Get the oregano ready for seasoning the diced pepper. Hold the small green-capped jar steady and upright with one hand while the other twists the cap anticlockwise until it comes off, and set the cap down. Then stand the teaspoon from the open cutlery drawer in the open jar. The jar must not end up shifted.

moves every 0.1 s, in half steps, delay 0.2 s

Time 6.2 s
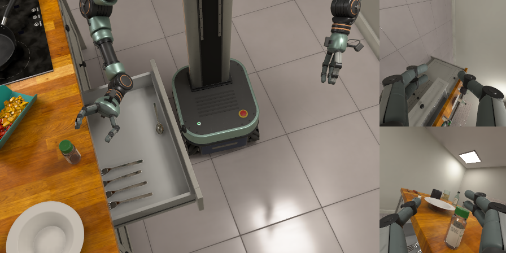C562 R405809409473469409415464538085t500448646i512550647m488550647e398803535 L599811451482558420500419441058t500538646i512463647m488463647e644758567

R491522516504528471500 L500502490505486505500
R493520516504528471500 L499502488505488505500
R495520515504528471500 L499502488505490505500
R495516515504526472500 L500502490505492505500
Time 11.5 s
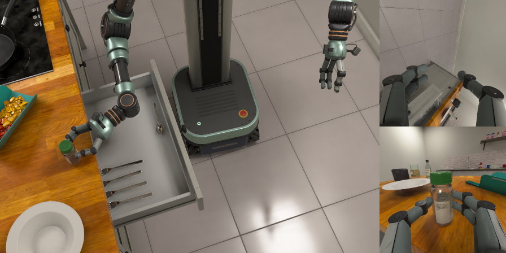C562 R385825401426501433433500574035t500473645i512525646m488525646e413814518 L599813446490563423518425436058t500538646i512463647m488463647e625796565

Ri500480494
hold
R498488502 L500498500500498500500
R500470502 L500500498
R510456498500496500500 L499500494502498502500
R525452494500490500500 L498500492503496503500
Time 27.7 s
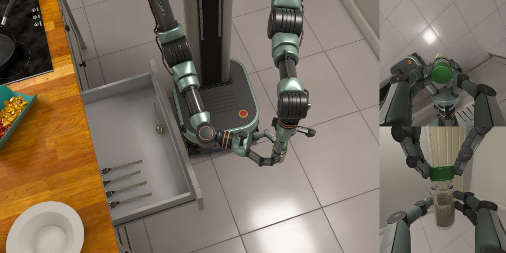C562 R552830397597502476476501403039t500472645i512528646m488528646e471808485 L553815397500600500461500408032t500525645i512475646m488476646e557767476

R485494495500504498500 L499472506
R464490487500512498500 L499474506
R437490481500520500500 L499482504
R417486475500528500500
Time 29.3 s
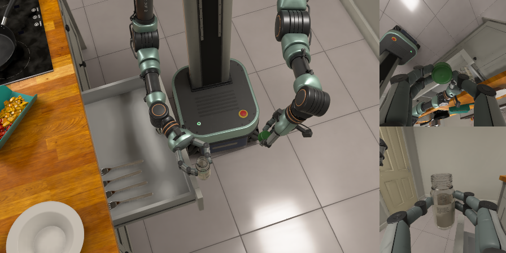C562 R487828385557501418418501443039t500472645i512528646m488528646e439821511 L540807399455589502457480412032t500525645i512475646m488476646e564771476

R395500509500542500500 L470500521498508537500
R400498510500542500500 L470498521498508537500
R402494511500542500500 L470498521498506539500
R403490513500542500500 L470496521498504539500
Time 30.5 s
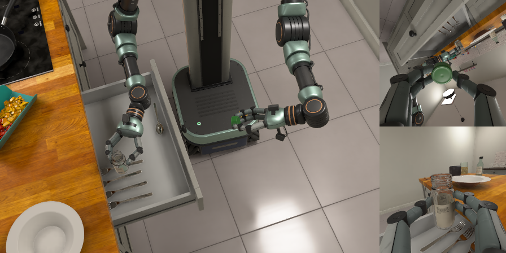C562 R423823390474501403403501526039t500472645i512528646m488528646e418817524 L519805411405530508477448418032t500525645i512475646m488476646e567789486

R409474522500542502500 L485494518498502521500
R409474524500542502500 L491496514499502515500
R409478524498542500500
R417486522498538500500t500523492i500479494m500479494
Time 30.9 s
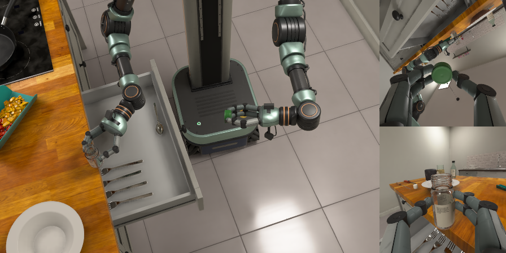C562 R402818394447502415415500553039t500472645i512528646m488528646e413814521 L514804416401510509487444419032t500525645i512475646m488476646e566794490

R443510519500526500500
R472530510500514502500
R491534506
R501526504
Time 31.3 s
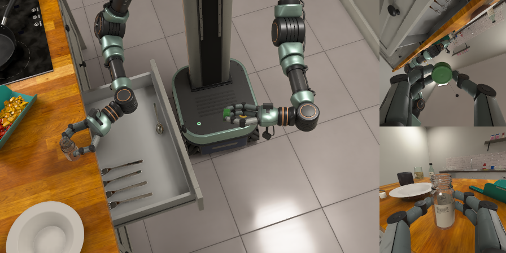C562 R385817399428501431431500572039t500472645i512528646m488528646e409811517 L513803416401507510488443419032t500525645i512475646m488476646e565794490

R503518503
R502512502
R500506502
Rt500518495i500484496m500484496
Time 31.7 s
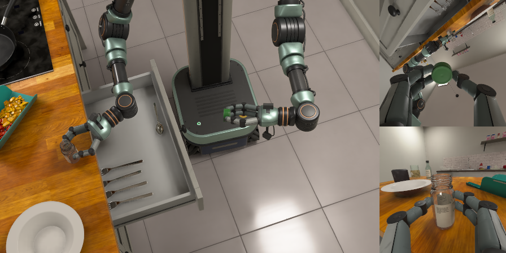C562 R384824400426501432432499574039t500472645i512528646m488528646e412813517 L514803416401507510488443419032t500525645i512475646m488476646e565794490

Rt500506499i500495499m500495499
Rt500499500i500501500m500501500
Rt500498500i500502500m500502500
Rt500497500i500503500m500503500
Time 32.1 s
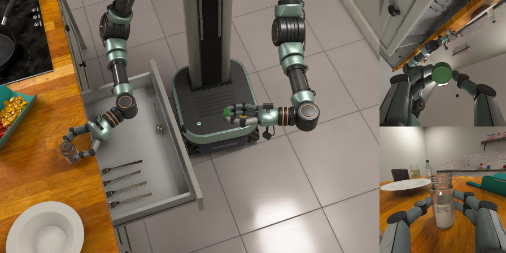C562 R384825399426501432432499574040t500471645i512528647m488528646e413813517 L514803416401507510488443419032t500525645i512475646m488476646e565794490

Rt500497500i500504500m500504500 L501496504
Rt500493500i500506500m500507500
Rm500505500
hold
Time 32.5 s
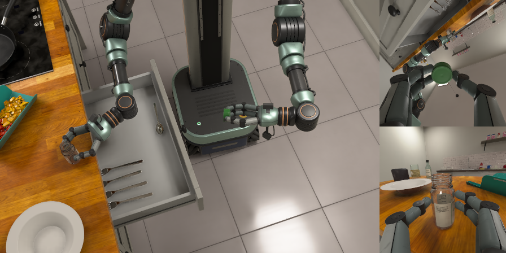C562 R384825399426501432432499574047t500468645i512532647m488532647e413813517 L514803416401507510488443419032t500525645i512475646m488476646e565794490

hold
Rm500501500
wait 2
R515494513t500498500i500503500m500503500
R531490528
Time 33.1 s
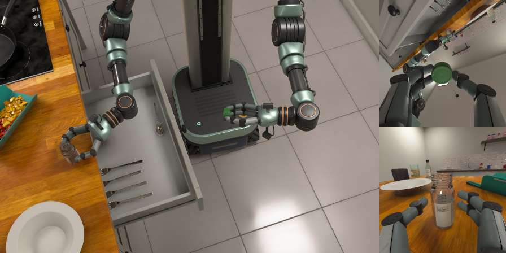C562 R384825399426501432432499574057t500462645i512536647m488537646e413813517 L514803416401507510488443419032t500525645i512475646m488476646e565794490

R548488543500498498500m500502500
R559488544500494498500
R565494533497484495500
R567498516496472491500
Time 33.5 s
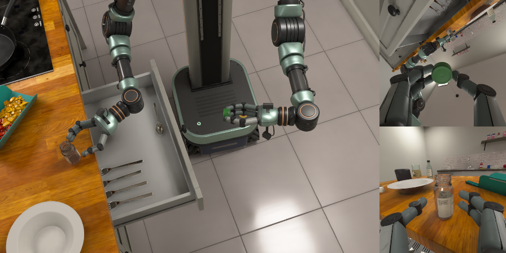C562 R391823405427502432432500573061t500461645i512539647m488539646e414815521 L514803416401507510488443419032t500525645i512475646m488476646e565794490

R564504500495464489500
R560506493495462489500
R558506492495462489500
R558504492495462489500
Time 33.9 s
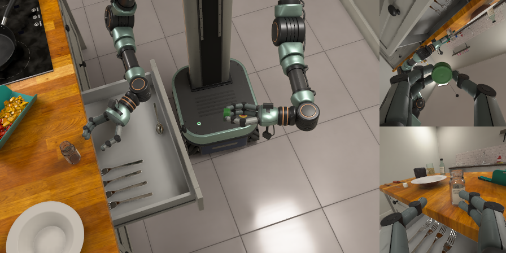C562 R405824407442504419419506558062t500460645i512539647m488539646e416815530 L514803416401507510488443419032t500525645i512475646m488476646e565794490

R558504493497462488500
R558502495497462486500
R558500495497462486500
R560498495497462488500
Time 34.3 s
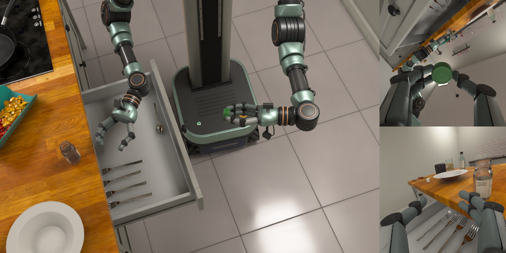C562 R419826405470506405406517531062t500460645i512539647m488539646e412813536 L514803416401507510488443419032t500525645i512475646m488476646e565794490

R560498495499462488500
R561496497499462488500
R561494499501460487500
R561494499501460487500
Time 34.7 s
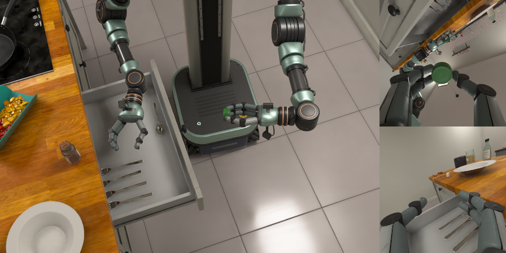C562 R430826403493507400403525508062t500460645i512539647m488539646e409811536 L514803416401507510488443419032t500525645i512475646m488476646e565794490

R560492501501462487500
R556492502503464487500
R546490502502470489500
R533492503501478494500
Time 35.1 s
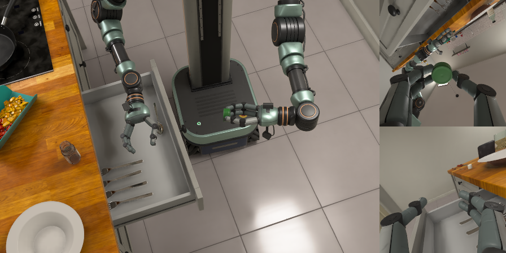C562 R443825403521507402407533483062t500460645i512539647m488539646e405809535 L514803416401507510488443419032t500525645i512475646m488476646e565794490

R526494505501484496500
R524492505501484496500
R528492504503482493500t500505500i500495500m500495500
R538490506504474491500t500503500i500498500m500498500
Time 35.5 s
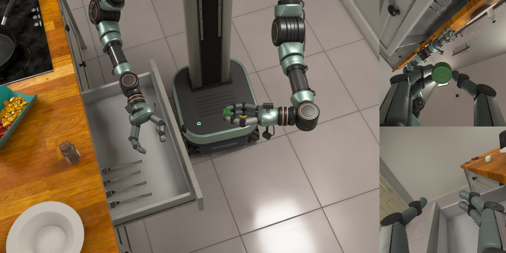C562 R450824403536507407413538469062t500460645i512539647m488539646e403808532 L514803416401507510488443419032t500525645i512475646m488476646e565794490

R549486508504468491500t500508499i500494499m500494499
R555482508506464490500t500502500i500498500m500499500
R556480512506462489500t500506499i500494499m500495499
R554478515506462489500t500498501i500500501m500500501
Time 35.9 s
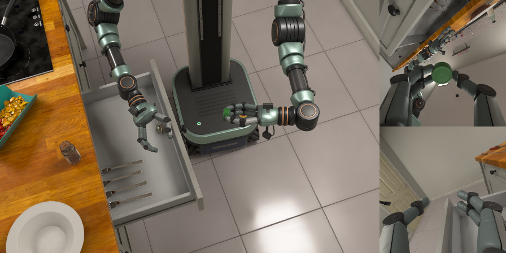C562 R459822404553506416423544454052t500466645i512535646m488535646e403808529 L514803416401507510488443419032t500525645i512475646m488476646e565794490

R552476515506462489500
R553476517508462488500
R553474519508462488500t500499500
R551474519506462490500
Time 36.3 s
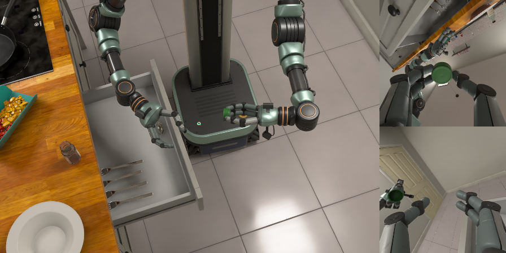C562 R471817407575504434442553438052t500465646i512534647m488534647e404809523 L514803416401507510488443419032t500525645i512475646m488476646e565794490

R550472522506462490500
R548472522508462490500
R548472524508462488500
R548470524508462488500
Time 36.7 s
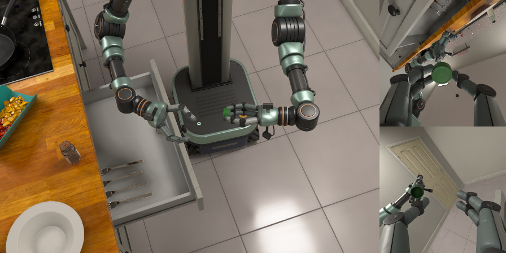C562 R482812412590501456464560428053t500465646i512534647m488534647e409811516 L514803416401507510488443419032t500525645i512475646m488476646e565794490

R548470524508464490500
R554472521507468492500
R557476518505474493500
R559482510501484496500
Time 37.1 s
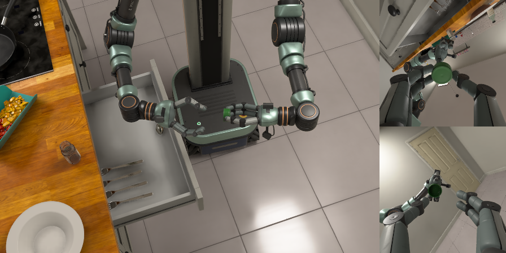C562 R492807416598495481489566426053t500465646i512534647m488534647e418814507 L514803416401507510488443419032t500525645i512475646m488476646e565794490

R558490502
R549494498 L501498504
R536494498
R531494499
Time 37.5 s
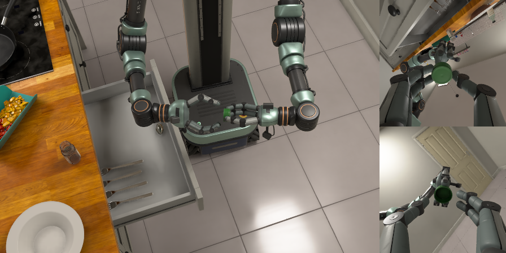C562 R504804418599492490498567426053t500465646i512534647m488534647e429816502 L514803416401507510488443419032t500525645i512475646m488476646e565794490

R525496501
R515498501
hold
hold
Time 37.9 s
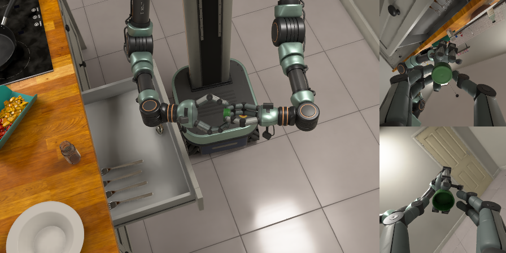C562 R509803417599493490497567426053t500465646i512534647m488534647e436817501 L514803416401507510488443419032t500525645i512475646m488476646e565794490

Rt500505500i500494500m500495500
hold
Rt500505500i500494500m500494500
Rt500505500i500494500m500494500 Li500520492
Rt500505500i500494500m500494500
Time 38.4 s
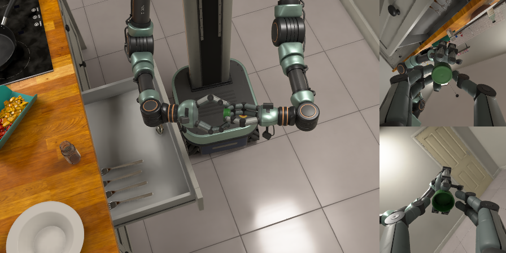C562 R510803417599493490497567426046t500468646i512531647m488531647e436818501 L514803416401507510488443419032t500525645i512475646m488476646e565794490

Rt500505500i500494500m500494500
Rt500501500i500499499m500494500
Rt500502499i500497498m500498499
Rt500507498i500493498m500496498
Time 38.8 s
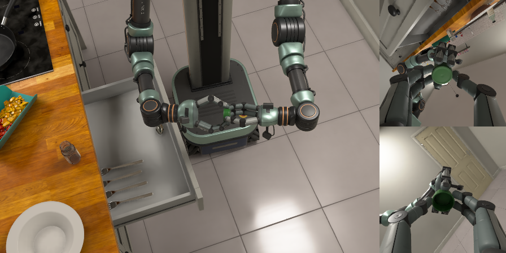C562 R510803417599493490497567426036t500473646i512526648m488525647e436818501 L514803416401507510488443419032t500525645i512476646m488476646e565794490

Rt500512496i500489497m500493497
Rt500511497i500491498m500493498
Ri500491498
hold
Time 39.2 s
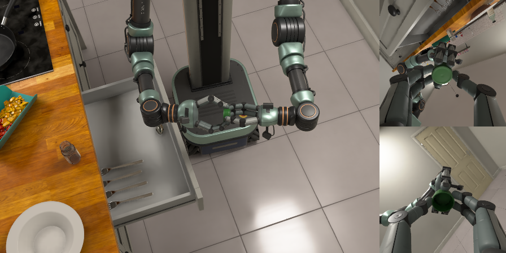C562 R510803417599493490497567426034t500474645i512525647m488524646e436818501 L514803416401507510488443419032t500525645i512476646m488476646e565794490

Rm500493498
hold
Lt500483495i500514496m500514496
Lt500495499i500504499m500504499
Lt500501500i500499500m500499500
Lt500502500i500498500m500498500
Lt500503500i500497500m500497500
Lt500504500i500496500m500496500
Lt500506500i500493500m500493500
Li500495500
Lm500497500
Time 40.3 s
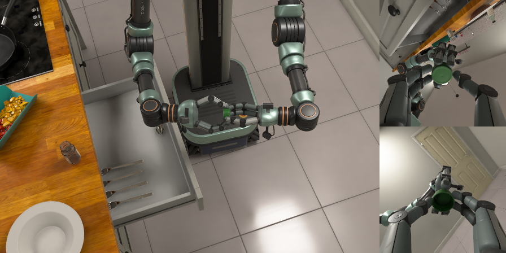C562 R510803417599493490497567426034t500474645i512525647m488524646e436818501 L514803416401507510488443419040t500530646i512472646m488472647e565794490

Lm500499500
R497498503 L505498503
R480500504 L519496502
R460502507502500502500 L533496501
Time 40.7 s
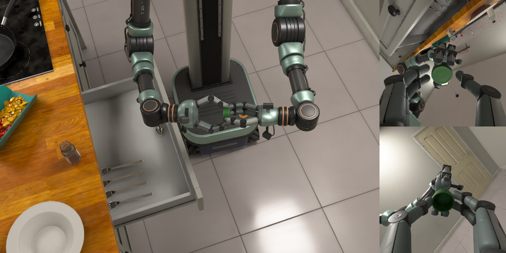C562 R510803417599493490497567426034t500474645i512525647m488524646e436818501 L514803416401507510488443419050t500534646i512467646m488467647e565794490

R435508504506500507500 L543494499
R418514499507500515500 L545494498
R408518493511500524500 L541494499
R406522490517502531500 L533496501i500500501
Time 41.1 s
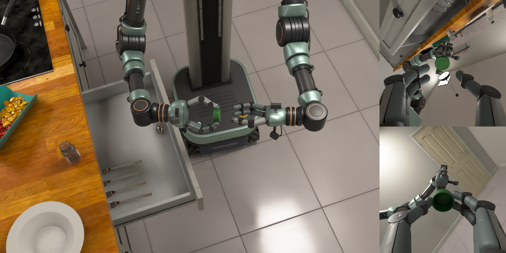C562 R500805417599496490495569428034t500474645i512525647m488524646e429816502 L521803416401507510488443419050t500534646i512467646m488467647e569793489

R408520491519504533500 L519496502
R408520493520504535500
R407518496520504535500
R405516494520504537500
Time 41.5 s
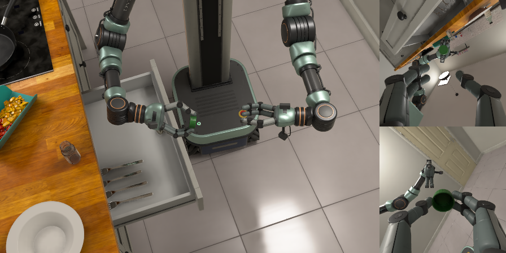C562 R480810415598519489478574437034t500474645i512525647m488524646e411808500 L526802415401507510488443419050t500534646i512467647m488467647e573792488

R407516496518506537500
R409512497518508535500
R408512502518508535500
R407510504518508535500
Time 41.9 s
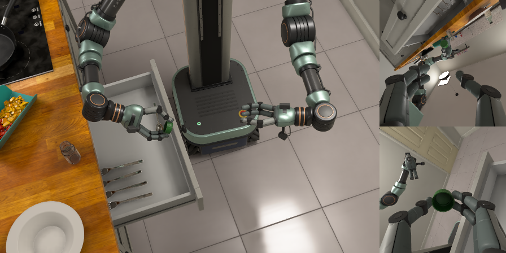C562 R460815414589545490457574448034t500474645i512525647m488524646e398797499 L526802415401507510488443419050t500534646i512467647m488467647e573792488

R408508508518510535500
R408506510518510535500
R407508516520510535500
R408508520520510535500
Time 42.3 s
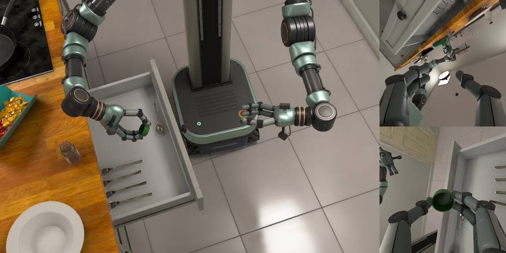C562 R440818414574566492436567461034t500474645i512525647m488524646e389787498 L526802415401507510488443419050t500534646i512467647m488467647e573792488

R407506522520510535500
R405504523518510535500
R404502521516512535500
R403500517514512536500
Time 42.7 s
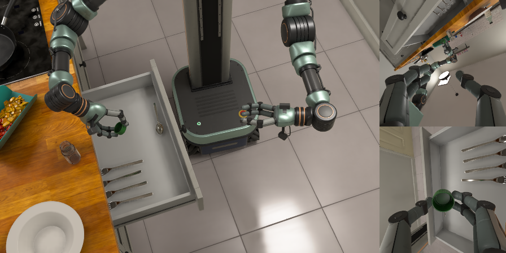C562 R420820418556583498419553475034t500474645i512525647m488524646e384778499 L526802415401507510488443419050t500534646i512467647m488467647e573792488

R398498510512514536500
R390496504510516535500
R391494497505516534500t500512497i500490498m500492498
R392494493501514533500
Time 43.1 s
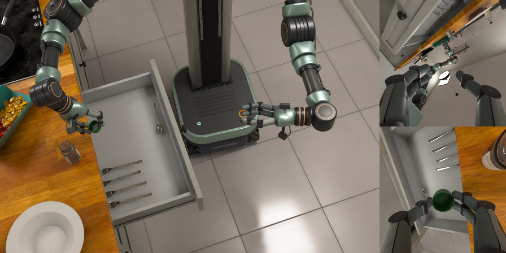C562 R395821420530595502405530490034t500474645i512525647m488524646e381771498 L526802415401507510488443419050t500534646i512467647m488467647e573792488

R394494490499514533500t500514496i500488497m500490498
R399500489501516531500
R418514489499514525500
R443530490498510519500m500490497
